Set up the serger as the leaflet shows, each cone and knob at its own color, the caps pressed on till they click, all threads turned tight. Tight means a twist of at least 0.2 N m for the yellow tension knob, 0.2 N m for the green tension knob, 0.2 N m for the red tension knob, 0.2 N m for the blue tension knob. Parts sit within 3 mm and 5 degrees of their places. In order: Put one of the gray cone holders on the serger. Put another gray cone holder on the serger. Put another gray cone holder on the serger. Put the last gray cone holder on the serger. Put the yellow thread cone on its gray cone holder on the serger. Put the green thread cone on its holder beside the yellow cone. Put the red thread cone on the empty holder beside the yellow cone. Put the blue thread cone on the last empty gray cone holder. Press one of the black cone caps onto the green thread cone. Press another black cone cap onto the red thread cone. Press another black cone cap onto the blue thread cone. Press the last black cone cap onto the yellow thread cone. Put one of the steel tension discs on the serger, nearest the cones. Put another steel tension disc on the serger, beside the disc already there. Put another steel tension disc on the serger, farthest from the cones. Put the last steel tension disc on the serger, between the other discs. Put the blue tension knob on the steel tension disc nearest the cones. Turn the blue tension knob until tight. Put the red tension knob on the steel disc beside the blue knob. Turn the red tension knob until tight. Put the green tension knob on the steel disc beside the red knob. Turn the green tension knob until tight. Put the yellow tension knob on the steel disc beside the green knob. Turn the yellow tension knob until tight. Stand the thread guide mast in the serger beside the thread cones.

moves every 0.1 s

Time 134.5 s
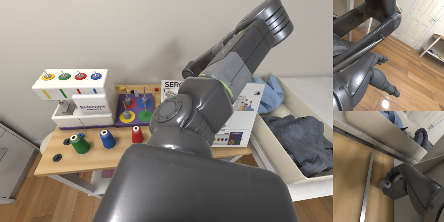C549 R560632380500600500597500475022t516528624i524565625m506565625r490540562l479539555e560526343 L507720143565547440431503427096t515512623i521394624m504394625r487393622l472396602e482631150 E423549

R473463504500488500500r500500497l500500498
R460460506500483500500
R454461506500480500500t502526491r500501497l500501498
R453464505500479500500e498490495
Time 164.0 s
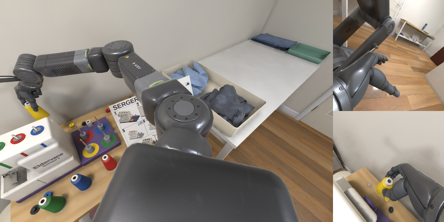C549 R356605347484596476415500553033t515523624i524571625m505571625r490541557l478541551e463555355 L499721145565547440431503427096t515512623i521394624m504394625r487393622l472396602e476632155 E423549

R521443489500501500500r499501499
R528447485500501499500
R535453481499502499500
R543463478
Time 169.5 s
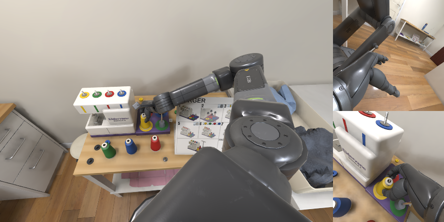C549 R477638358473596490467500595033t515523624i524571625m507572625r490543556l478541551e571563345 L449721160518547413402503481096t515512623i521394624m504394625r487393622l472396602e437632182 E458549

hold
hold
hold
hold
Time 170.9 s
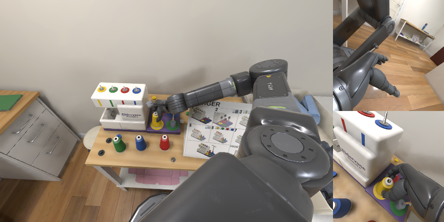C549 R487639359472596493476500597047t515516624i525578626m507579625r490542557l478541552e580563339 L444721164511547412401503489096t515512623i521394624m504394625r487393622l472396602e433632187 E463549

R499489500t500494500i499506500m500504500r500498506l501498506
R499478500r500499504l501500504
R499462500500498499500l500500502
R498448500500496499500r500500502l500500502
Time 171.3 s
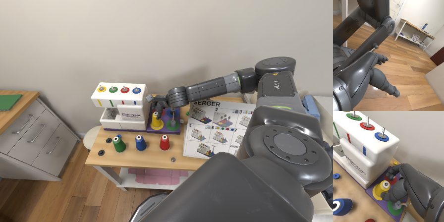C549 R487628359473596492474500596054t515512624i524582626m507581625r490540562l478540556e582561338 L444721164511547412401503489096t515512623i521394624m504394625r487393622l472396602e433632187 E463549

R497441500500493498500
R495440498501490497500r500500502
R493441497501487497500r500500502l501500502e504481498
R489441494501485496500r500500502e498481502
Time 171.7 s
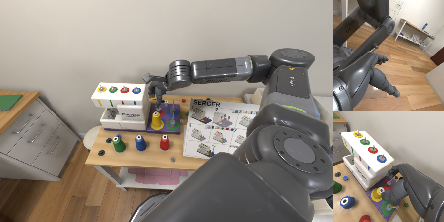C549 R486605358477597490460500592054t515512624i524582626m507581625r490540565l479539559e585554336 L444721165511547412401503489096t515512623i521394624m504394625r487393622l472396602e433632188 E463549

R483445490501484496500e490482507
R475451484502483496500e480481510
R464466477502483496500e469485517
R456481471503482496500e459486519
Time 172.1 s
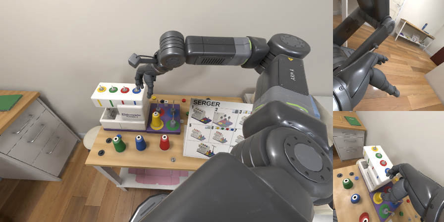C549 R475588351485598488441501580054t515512624i524582626m507581625r490540566l479540559e578547340 L444721165511547412401503489096t515512623i521394624m504394625r487393622l472396602e433632188 E463549

R451494467503482496500
R450498467503482497500
R450500466503481497500
R451503466503481498500e446492510
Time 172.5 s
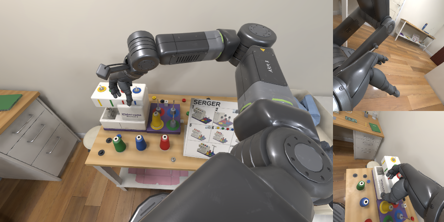C549 R457587337493599490422501563054t515512624i524582626m507581625r490540566l479540559e559543347 L444721164511547412401503489096t515512623i521394624m504394625r487393622l472396602e433632187 E463549

R457515469504482498500
R463529474504482498500
R473544481504482498500
R482551488504484499500
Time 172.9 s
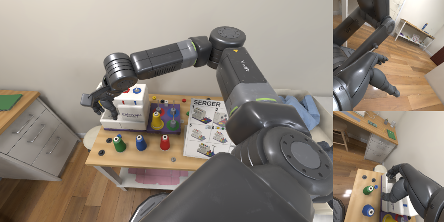C549 R444600328498600494409501542054t515512624i524582626m507581625r490540566l479540559e542545350 L444721165511547412401503489096t515512623i521394624m504394625r487393622l472396602e434632188 E463549

R490557493503485499500
R494559495503485500500e491528500
R497558497503486500500
R498556498503488500500
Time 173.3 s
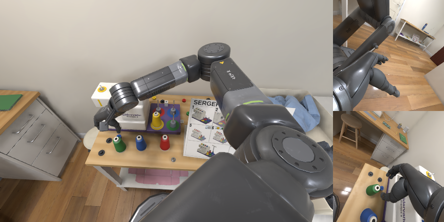C549 R441623326500600498403500523054t515512624i524582626m507581625r490540566l479540559e537556350 L444721164511547412401503489096t515512623i521394624m504394625r487393622l472396602e433632187 E463549

R499545499502492500500
R500531500
R500515501
R500505501500500500500
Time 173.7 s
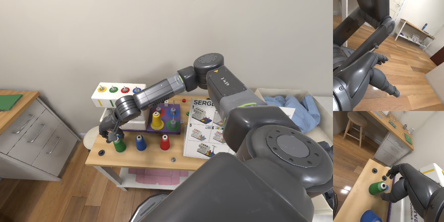C549 R441634326500600500402500518054t515512624i524582626m507581625r490540566l479540559e536564349 L444721164511547412401503489096t515512623i521394624m504394625r487393622l472396602e433632187 E463549

R500500500
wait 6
R501499501
hold
hold
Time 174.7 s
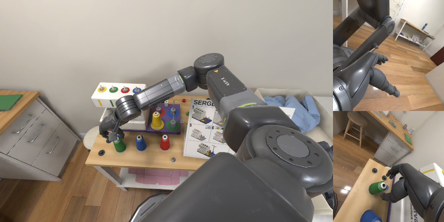C549 R441634326500600500402500518054t515512624i524582626m507581625r490540566l479540559e536564349 L444721164511547412401503489096t515512623i521394624m504394625r487393622l472396602e433632187 E463549

hold
R501508500501500500500
R502517501
R502522501e498511498
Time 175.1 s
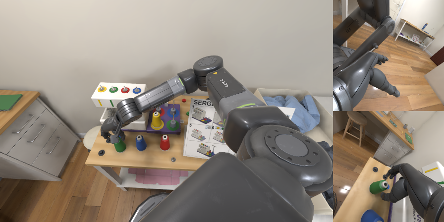C549 R442638327500600501402500518054t515512624i524582626m507581625r490540566l479540559e536566349 L444721165511547412401503489096t515512623i521394624m504394625r487393622l472396602e433632188 E463549

R501522501e498510498
R500519500
R500516499
R500509500
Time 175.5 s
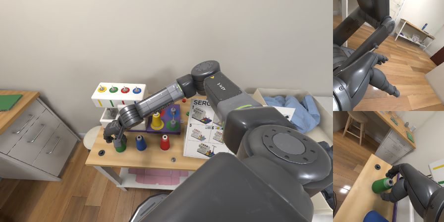C549 R442646326500600501402500518054t515512624i524582626m507581625r490540566l479540559e535570348 L444721164511547412401503489096t515512623i521394624m504394625r487393622l472396602e433632188 E463549

R500504500
hold
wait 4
Rt500506500i500494500m500494500
Rt500511500i500489500m500489500
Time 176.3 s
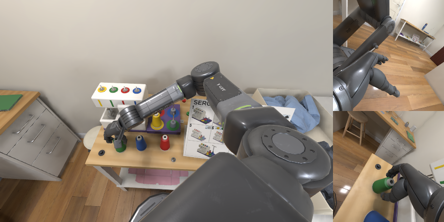C549 R442646326500600501402500518052t515513624i524580626m507580625r490540566l479540559e535571348 L444721164511547412401503489096t515512623i521394624m504394625r487393622l472396602e433632188 E463549

Rt500512500i500488500m500488500
Rt500503499i500498499m500498499
Rt501512497i499494498m499495498r500500499l500500499
Rt502524493i499489497m499490496r500500497l500500497
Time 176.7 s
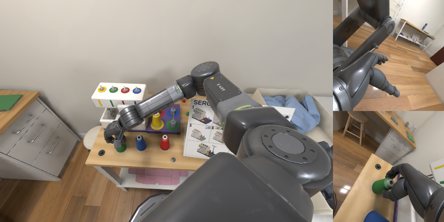C549 R442646326500600501402500518036t515521624i524573625m507572625r490540566l479540559e535571348 L444721164511547412401503489096t515512623i521394624m504394625r487393622l472396602e433632188 E463549

Rt503530491i498485496m499486495
Rt503528491i498485496r500500497l501500497
R500493500t502528491i498483496m500485495r500500497l501501498
R500483501500499500500l501501498
